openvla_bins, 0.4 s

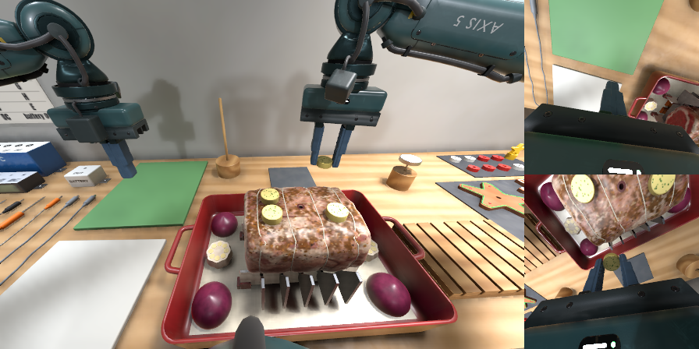R 118 -30 327, -1 82 57, -98 -12 16, 28. L -262 -8 341, -1 83 56, 100 -4 8, 0. Base. Head -3 34. Camera 339, 0 -83 -56

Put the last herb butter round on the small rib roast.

122 148 84 128 130 129 62 128 128 128 128 128 128 0 128 128 128 128 128
